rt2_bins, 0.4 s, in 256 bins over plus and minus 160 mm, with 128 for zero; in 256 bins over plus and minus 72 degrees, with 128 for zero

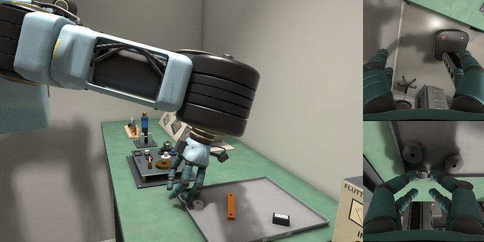R 374 -188 30, -36 10 -93, -28 -96 0, 20, tips 18 -18 131, 19 18 131, -19 18 131, -19 -18 131. L 281 382 273, 0 0 -100, 0 -100 0, 112, tips 19 66 131, 19 -66 131, -19 -66 131, -19 66 131. Base. Camera 11 -693 373, 57 78 -26, 81 -58 2

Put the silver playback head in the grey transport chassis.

0 128 128 128 128 128 128 235 128 132 128 128 124 128 128 124 128 128 132 128 128 128 128 128 128 128 0 128 128 128 128 128 128 128 128 128 128 128 128 128 128 128
